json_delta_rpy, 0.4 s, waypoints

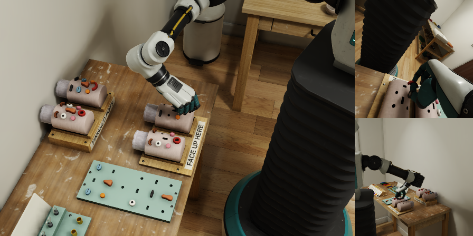R 280 -380 115, -7 11 -99, -16 98 12, 0, tips 18 36 106, 19 55 108, 7 44 64, -10 42 57, -22 41 52. Base. Camera 948 94 1107, -50 -38 -78, -61 79 1

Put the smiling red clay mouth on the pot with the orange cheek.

{"arm": {"position": {"x": -7.3, "y": -1.4, "z": -20.6}, "rotation": {"roll": 2.7, "pitch": -1.9, "yaw": 5.5}, "thumb": {"thumb_x": 0.2, "thumb_y": 3.7, "thumb_z": -1.6}, "index": {"index_x": 1.0, "index_y": -3.8, "index_z": -1.4}, "middle": {"middle_x": 0.0, "middle_y": 0.0, "middle_z": -0.1}, "ring": {"ring_x": -0.1, "ring_y": -0.7, "ring_z": 0.6}, "little": {"little_x": 0.8, "little_y": -0.8, "little_z": 0.8}}}
